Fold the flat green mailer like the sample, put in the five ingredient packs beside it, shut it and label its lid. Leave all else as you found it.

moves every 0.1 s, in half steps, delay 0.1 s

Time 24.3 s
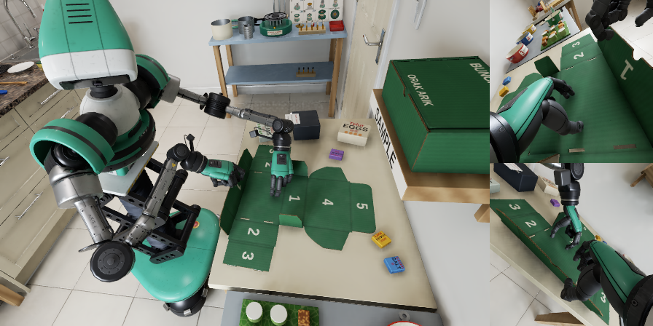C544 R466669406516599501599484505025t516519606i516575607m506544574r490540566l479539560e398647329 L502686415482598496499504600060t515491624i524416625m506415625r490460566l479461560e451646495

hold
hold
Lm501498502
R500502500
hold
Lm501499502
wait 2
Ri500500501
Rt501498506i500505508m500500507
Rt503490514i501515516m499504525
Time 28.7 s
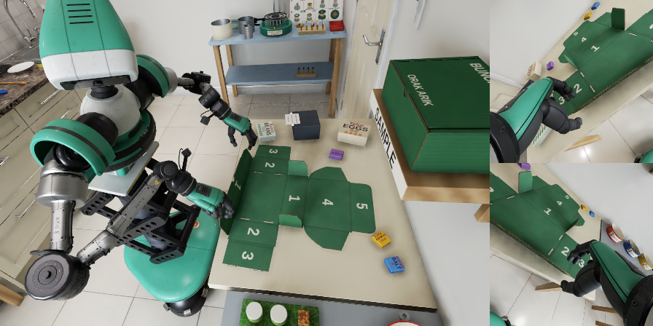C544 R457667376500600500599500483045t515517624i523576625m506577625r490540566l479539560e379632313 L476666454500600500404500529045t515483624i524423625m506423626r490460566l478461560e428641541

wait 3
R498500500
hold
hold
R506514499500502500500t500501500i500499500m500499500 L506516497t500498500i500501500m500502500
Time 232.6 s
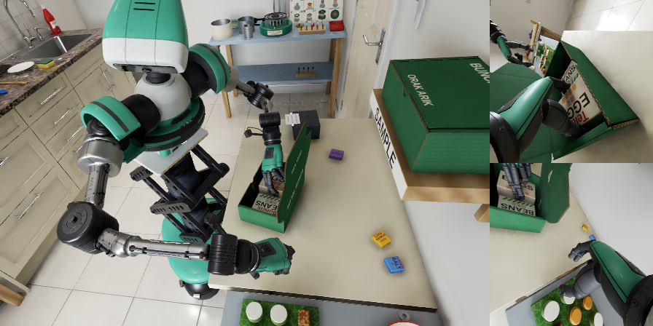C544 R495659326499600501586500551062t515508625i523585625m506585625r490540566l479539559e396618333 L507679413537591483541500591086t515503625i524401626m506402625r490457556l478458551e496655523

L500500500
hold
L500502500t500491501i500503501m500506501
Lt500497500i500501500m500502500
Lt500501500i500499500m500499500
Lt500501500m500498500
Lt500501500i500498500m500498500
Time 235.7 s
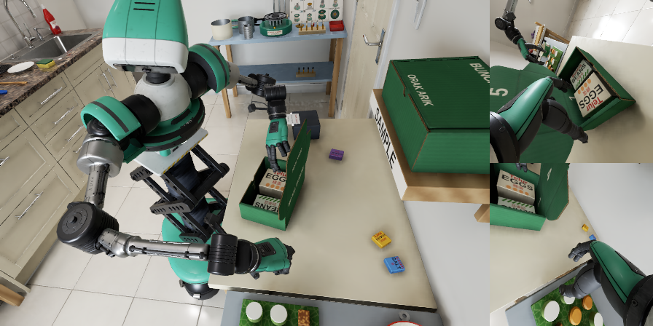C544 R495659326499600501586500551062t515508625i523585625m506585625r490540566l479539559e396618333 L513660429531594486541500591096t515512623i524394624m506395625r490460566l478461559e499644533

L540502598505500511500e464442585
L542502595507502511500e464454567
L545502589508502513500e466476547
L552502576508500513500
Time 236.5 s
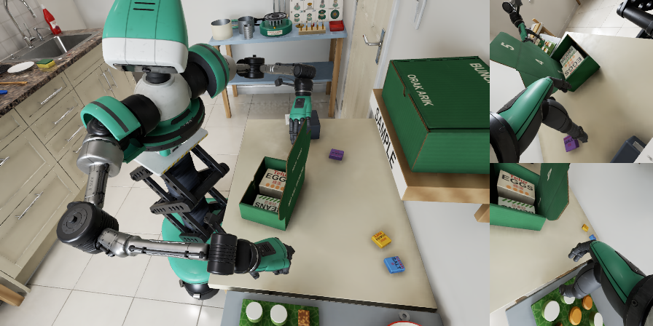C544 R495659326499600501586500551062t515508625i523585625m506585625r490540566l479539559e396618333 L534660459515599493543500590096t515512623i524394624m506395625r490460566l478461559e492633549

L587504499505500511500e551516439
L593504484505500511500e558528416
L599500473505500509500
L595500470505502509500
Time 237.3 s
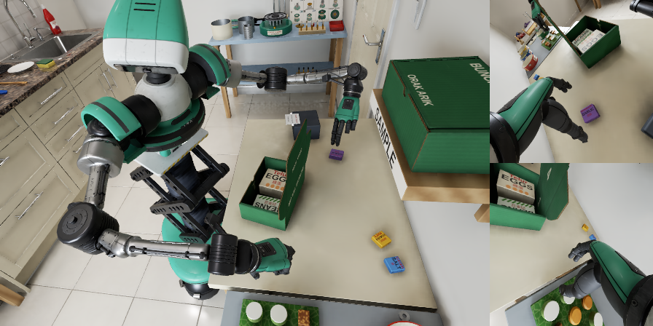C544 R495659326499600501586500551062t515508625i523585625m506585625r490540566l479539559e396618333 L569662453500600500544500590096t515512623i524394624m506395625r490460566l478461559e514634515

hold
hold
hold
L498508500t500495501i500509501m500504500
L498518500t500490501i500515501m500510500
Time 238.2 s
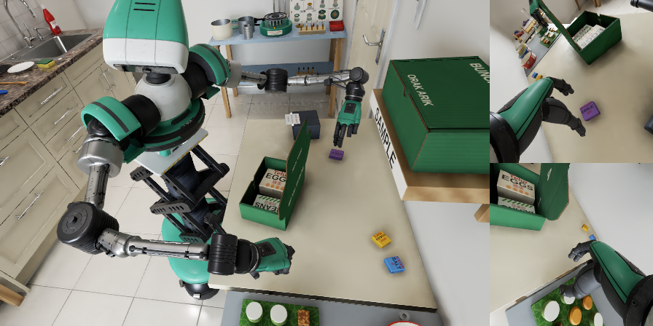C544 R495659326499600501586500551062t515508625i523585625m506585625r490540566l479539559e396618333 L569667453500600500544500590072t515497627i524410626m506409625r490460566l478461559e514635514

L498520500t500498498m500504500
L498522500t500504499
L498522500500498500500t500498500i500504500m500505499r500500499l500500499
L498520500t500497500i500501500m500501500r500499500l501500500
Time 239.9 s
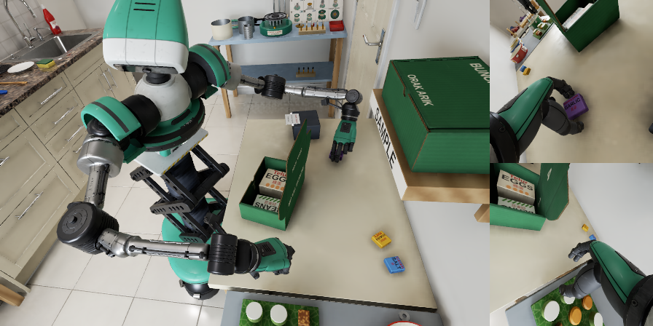C544 R495659326499600501586500551062t515508625i523585625m506585625r490540566l479539559e396618333 L569686452500600500543500590060t515491624i524416625m506416625r490460566l478461560e511641513

Lt500496500i500505500m500505500
Lt500496500i500505500m500505500
Lt500496500i500505500m500505500
Lt500496500i500505500m500505500
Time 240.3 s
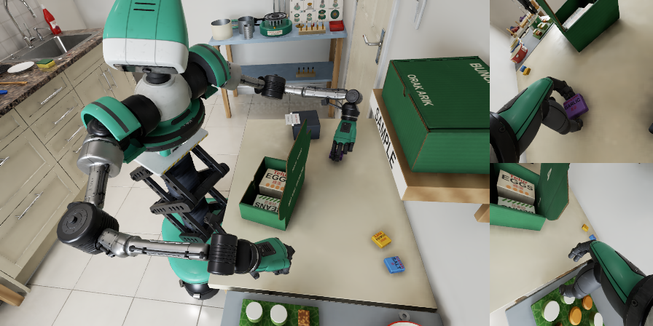C544 R495659326499600501586500551062t515508625i523585625m506585625r490540566l479539559e396618333 L569686452500600500543500590049t515486624i524422625m506422625r490460566l478461560e511641513

Lt500496500i500505500m500505500
Lt500496500i500505500m500505500
Lt500499500i500505500m500505500
Lt500497500i500501500m500501500
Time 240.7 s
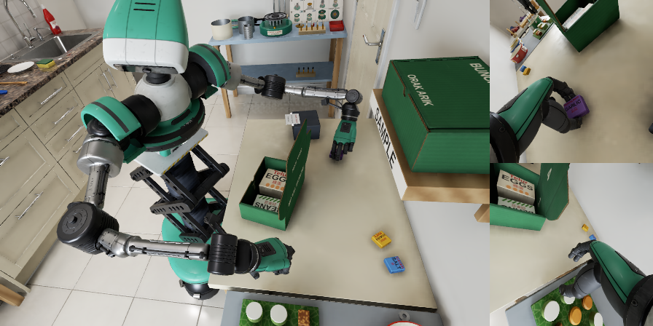C544 R495659326499600501586500551062t515508625i523585625m506585625r490540566l479539559e396618333 L569686452500600500543500590039t515483625i524428626m506428626r490460566l478461560e511641513

Lt500492499i500502499m500502499r500499498l501500498
Lt501487498i500504499m500503499r500500497
Lm500505498r500500497l501500497
Lt501487498i499507499m500507498r500500497
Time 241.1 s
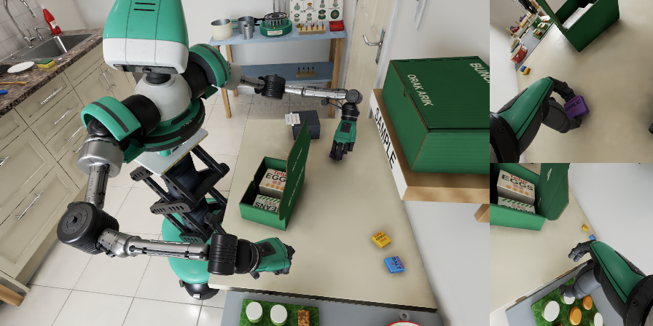C544 R495659326499600501586500551062t515508625i523585625m506585625r490540566l479539559e396618333 L569686452500600500543500590037t515481624i524428625m507428625r490460563l479461557e511641513

Lr500500497l500500498
Lr500500497l500500498
Lr500500497l500500498
hold
Lr500499497l500499498
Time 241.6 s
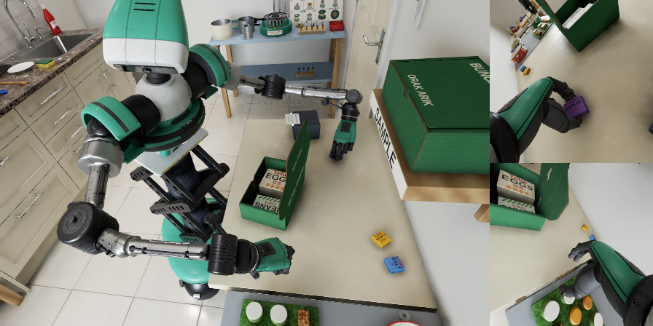C544 R495659326499600501586500551062t515508625i523585625m506585625r490540566l479539559e396618333 L569686452500600500543500590037t515481625i524429625m507429625r490460560l479460555e511641513

hold
hold
L500498500r499499499l500499498
L500496500
L500488500
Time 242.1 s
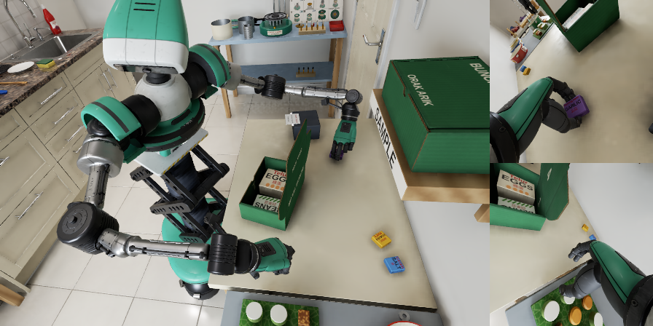C544 R495659326499600501586500551062t515508625i523585625m506585625r490540566l479539559e396618333 L569686452500600500543500590037t515481625i524429625m507429625r490459557l478459552e511641513

L500460500r500498499
L500430500
L496410500
L486406502e508472517
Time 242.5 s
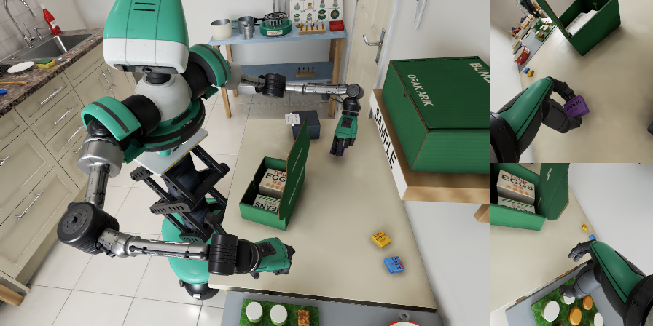C544 R495659326499600501586500551062t515508625i523585625m506585625r490540566l479539559e396618333 L569676452500600500543500590037t515481625i524429626m507429625r490457556l478459551e512638515

L462426505
L435454508
L411480511
L395492513
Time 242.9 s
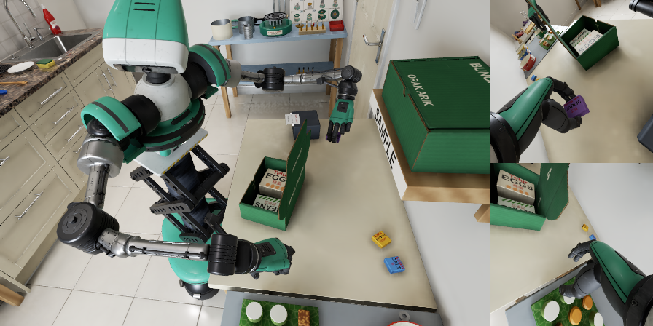C544 R495659326499600501586500551062t515508625i523585625m506585625r490540566l479539559e396618333 L561663453500600500543500590037t515481625i524429626m507429625r490457556l478459551e511636521

L389498512498498502500
L390498510
L394498505
L399498499
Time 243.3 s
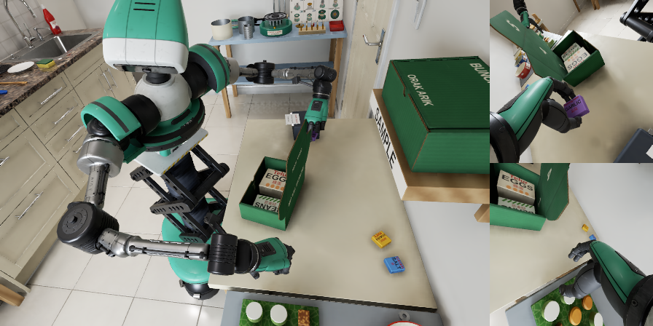C544 R495659326499600501586500551062t515508625i523585625m506585625r490540566l479539559e396618333 L539661456500600500542500591037t515481625i524429626m507429625r490457556l478459551e501634538

L408500487
L418500476
L429500463
L438500453500498500500
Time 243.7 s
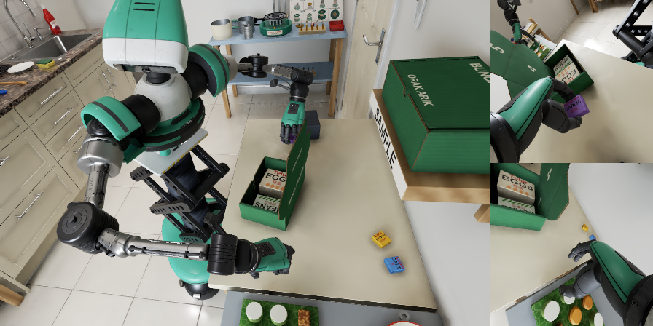C544 R495659326499600501586500551062t515508625i523585625m506585625r490540566l479539559e396618333 L517661452500600500542500591037t515481625i524429626m507429625r490457556l478459551e496631546

L446500440
L455500429
L463500416
L470500407
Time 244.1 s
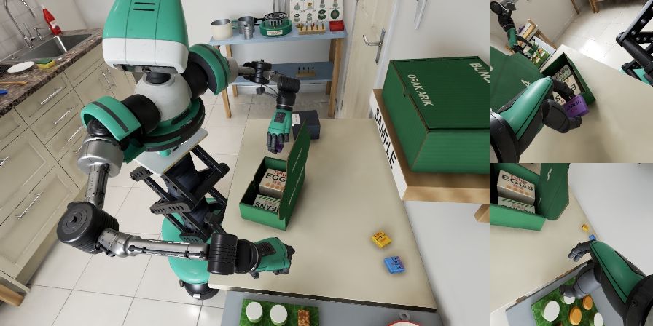C544 R495659326499600500586500551062t515508625i523585625m506585625r490540566l479539559e396618333 L507661441500600501541499591037t515481625i524429626m507429625r490457556l478459551e500637539

L477500398498498500500
L481500394
L483502393
L483502393
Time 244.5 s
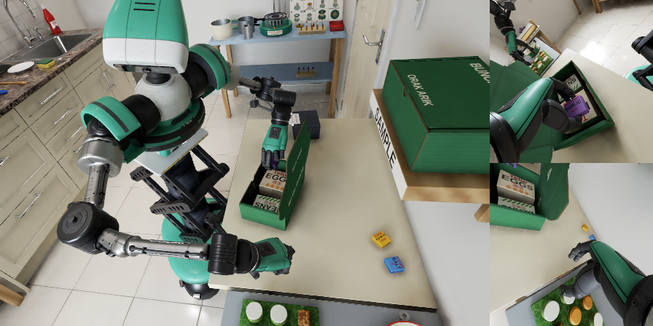C544 R495659326499600500586500551062t515508625i523585625m506585625r490540566l479539559e396618333 L501662420500600501541500591037t515481625i524429625m507429625r490457556l478459551e506647516

L486502401
L487500415498498498500
L491500441
L496500468
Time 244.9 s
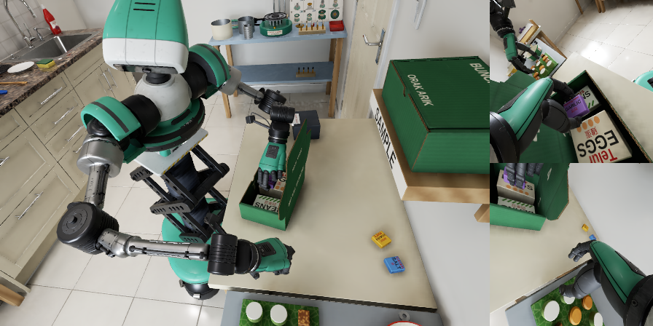C544 R495659326499600501586500551062t515508625i523585625m506585625r490540566l479539559e396618333 L497662397500600501541499591037t515481625i524429626m507429625r490457556l478459551e508649492

L500500488
hold
hold
hold
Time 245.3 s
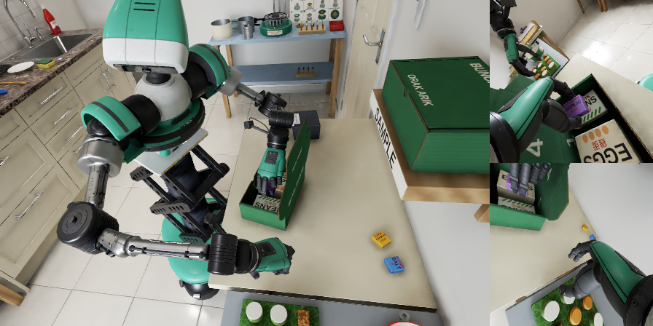C544 R495659326499600501586500551062t515508625i523585625m506585625r490540566l479539559e396618333 L497662394500600500540500592037t515481625i524429626m507429625r490457556l478459551e508649491

L500528500
L502556498
L502566498
L500558500
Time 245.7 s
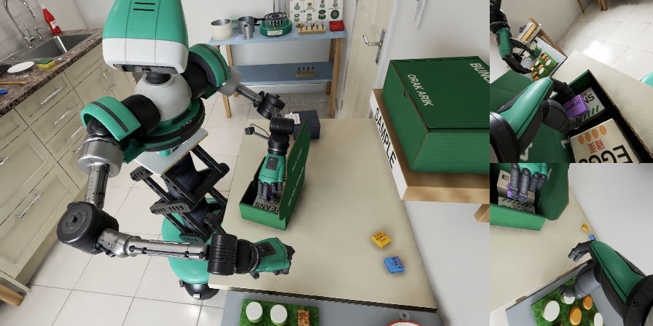C544 R495659326499600501586500551062t515508625i523585625m506585625r490540566l479539559e396618333 L497670394500600500540500592037t515481625i524429626m507429625r490457556l478459551e507651492

L498544502
L498528502
L500514500
L500504500
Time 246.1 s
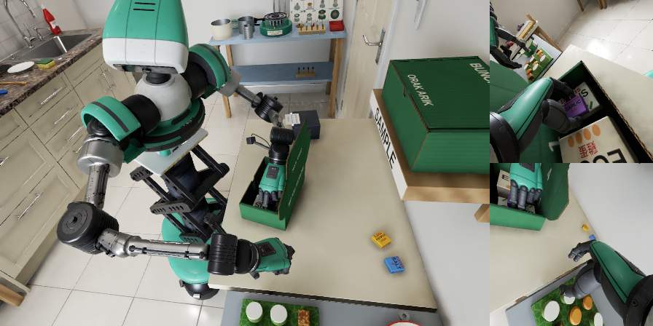C544 R495659326499600501586500551062t515508625i523585625m506585625r490540566l479539559e396618333 L497678394500600500540500592037t515481625i524429625m507429625r490457556l478459551e504654495

hold
Lt502487498
Lt502490499i500505499m499504499
Lt500497500i500502500m500502500
Lt500501500i500499500m500499500
Lt500501500i500498500
Lt500501500i500498500m500498500
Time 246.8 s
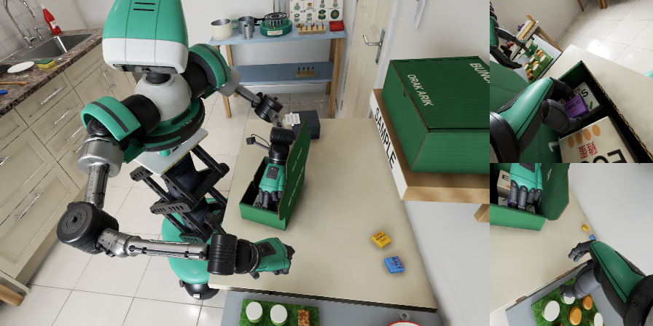C544 R495659326499600501586500551062t515508625i523585625m506585625r490540566l479539559e396618333 L497678394500600500540500592040t515483625i524428626m506428625r490457556l478459551e504654495

Lt500502500i500498500m500497500
Lt500505500i500494500m500493500r500501501l500501501
Lt500506500i500492500m500492500r500501502l501502503
Lt500503500r500502506l501502505
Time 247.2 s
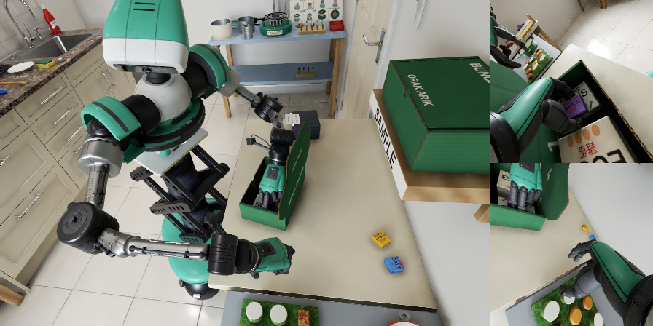C544 R495659326499600501586500551062t515508625i523585625m506585625r490540566l479539559e396618333 L497679394500600500540500592048t515486625i524423626m507422625r490458557l478459552e504654495

Lm500498500r500501504
hold
Lr500502503l500500502
L500500500r500502503
Lr500501503l500500502
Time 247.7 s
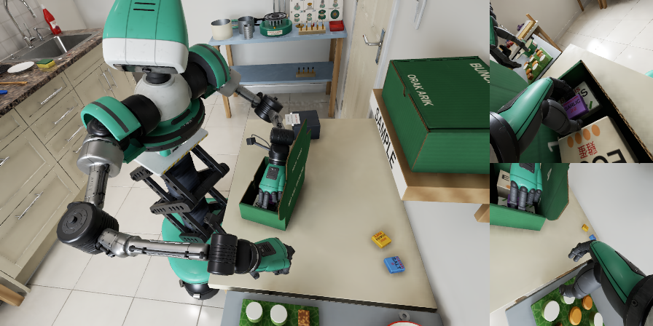C544 R495659326499600501586500551062t515508625i523585625m506585625r490540566l479539559e396618333 L497679394500600500540500592054t515488625i524419626m507419625r490460562l479461556e504654495

L500494500l500500502
L500470500r500499501
L500444500r500499501
L500432504r500499501
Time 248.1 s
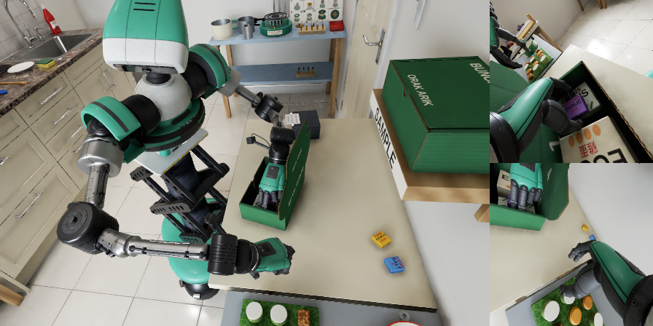C544 R495659326499600501586500551062t515508625i523585625m506585625r490540566l479539559e396618333 L497676394500600500540500592054t515488625i524419626m507419625r490460565l478461559e505654494

L503434512500498500500
L512448533500496502500
L519462558500492502500
L529478583502490500500
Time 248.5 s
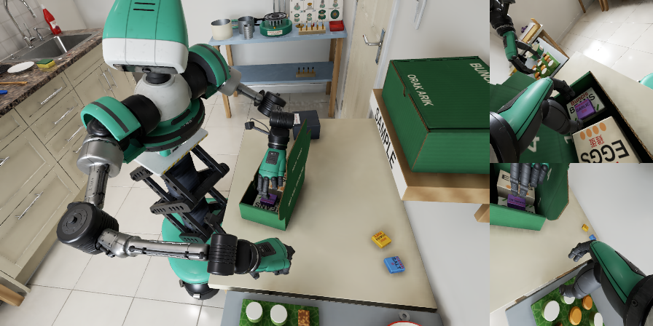C544 R495659326499600501586500551062t515508625i523585625m506585625r490540566l479539559e396618333 L499663397500600499539500592054t515488625i524419626m507419625r490460566l478461559e508650494

L533486599502488500500
L535490602500488500500
L535490602500486500500
L535492604502482502500
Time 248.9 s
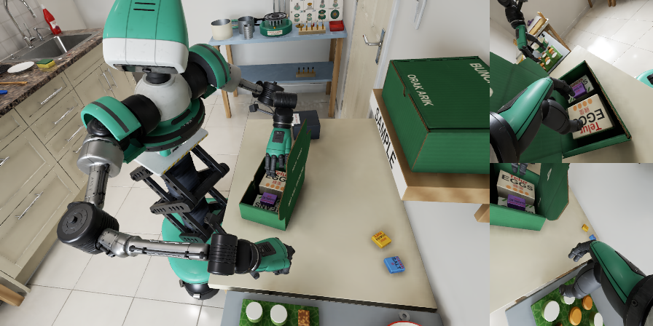C544 R495659326499600501586500551062t515508625i523585625m506585625r490540566l479539559e396618333 L506659419500600499530501596054t515488625i524419626m507419625r490460566l478461559e506645520

L537492602502476502500
L536492590502470500500
L532492579502468500500e461436592
L529492571500468500500e450466571
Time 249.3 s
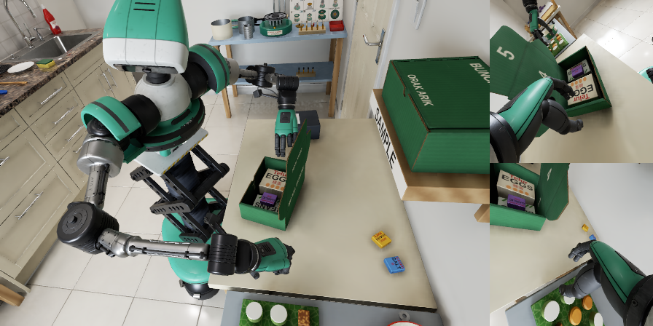C544 R495659326499600501586500551062t515508625i523585625m506585625r490540566l479539559e396618333 L513657438500600500514500599054t515488625i524419626m507419625r490460566l478461559e501636538

L529490573500464500500e438510550
L529492571502462500500
L523496552502472500500
L514498529502484500500
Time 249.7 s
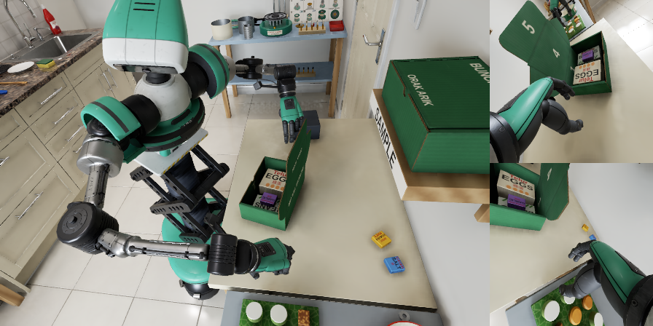C544 R495659326499600501586500551062t515508625i523585625m506585625r490540566l479539559e396618333 L519655453500600499488501599054t515488625i524419626m507419625r490460566l478461559e488635550

hold
hold
hold
L500498502
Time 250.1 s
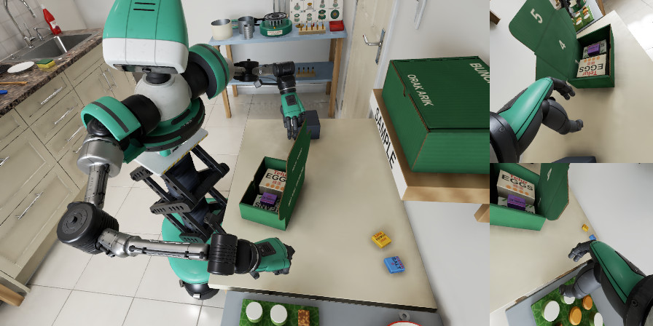C544 R495659326499600501586500551062t515508625i523585625m506585625r490540566l479539559e396618333 L521655457500600500481500598054t515488625i524419626m507419625r490460566l478461559e485638551

L500498500
R498500500 B500499501
R496500499500502500500 L502500498 B500499503
R494500497 L501500496500502500500 B500499504
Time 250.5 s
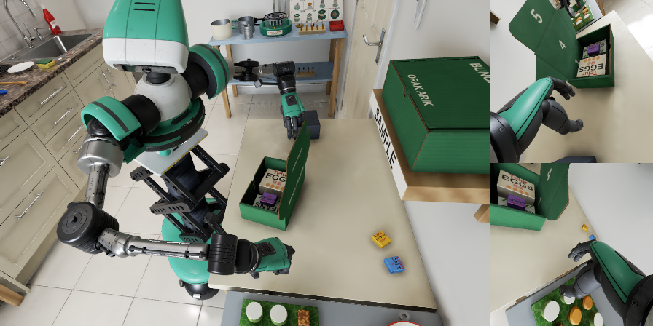C544 R495659326499600501586500551062t515508625i523585625m506585625r490540566l479539559e395618333 L521655457500600500481500598054t515488625i524419626m507419625r490460566l478461559e485638551

R491498495500502500500 L501500494 B500498505
R489498495500502500500 L503500494500502500500 B500497506
R487500496500504500500 L503500492500504500500 B500497508
R487500494 L503498492 B500497509
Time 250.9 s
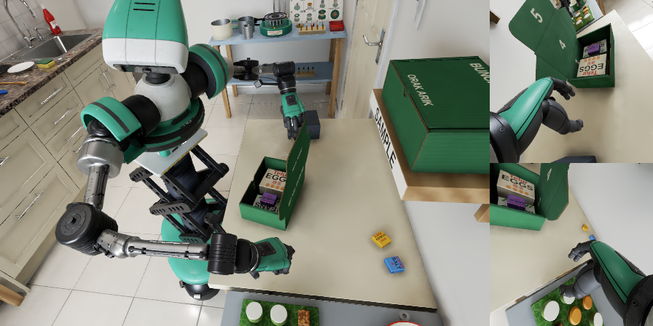C544 R495659326499600500586500551062t515508625i523585625m506585625r490540566l479539559e395618332 L521655456500600500480500598054t515488625i524419626m507419625r490460566l478461559e485636551

R485500494500504500500 L503498492500504500500 B500496510
R483500494500504500500 L503500490500504500500 B500496511
R481500492500504500500 L504500485500504500500 B500496512
R481498492500506500500 L504500485500506500500 B500495513
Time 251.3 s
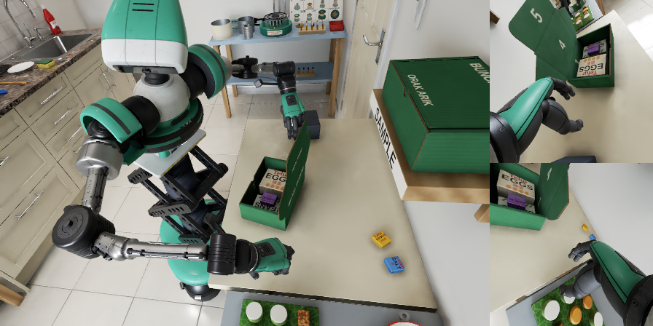C544 R495659326500600500586500551062t515508625i523585625m506585625r490540566l479539559e394617330 L521655457500600501480499598054t515488625i524419626m507419625r490460566l478461559e484633552

R481498490500506500500 L506500485498506500500 B500494514
R479500491500506500500 L506498485498506500500 B500494515
R474500489500506500500 L506498483500506500500 B500494516
R474500489500506500500 L506500483500506500500e519480494 B500493517
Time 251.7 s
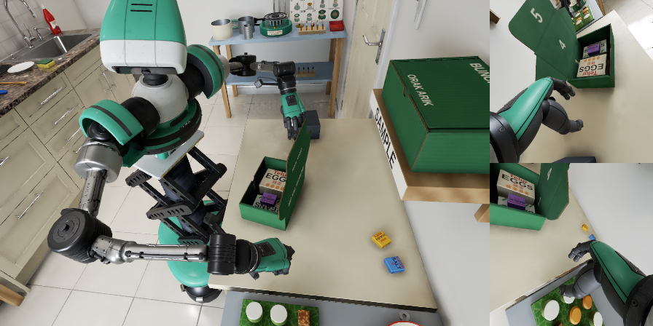C544 R495659326500600500586500551062t515508625i523585625m506585625r490540566l479539559e394617327 L521655456500600500481500598054t515488625i524419626m507419625r490460566l478461559e483630552

R474498489500508500500 L506500483500506500500e519488492 B500493518
R472498487500508500500 L506500481500508500500e520498485 B500493519
R470500488500508500500 L508500481500508500500e520508481 B500493520
R470498488500508500500 L509498479498508500500e520514479 B500492520
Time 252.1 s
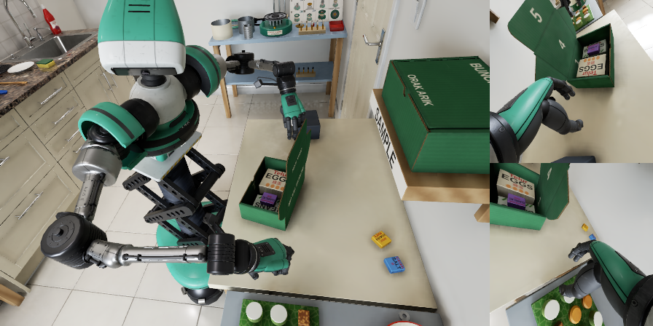C544 R495659326500600500586500551062t515508625i523585625m506585625r490540566l479539559e392615323 L521655456500600500481499598054t515488625i524419626m507419625r490460566l478461559e480628551

R468500488502508502500 L507500477498508500500 B500492521
R468500486502508500500 L507500477500508500500 B500492522
R468498486500510500500 L509498477500510500500 B500491523
R466500486500510500500 L509498477500510500500 B500491523
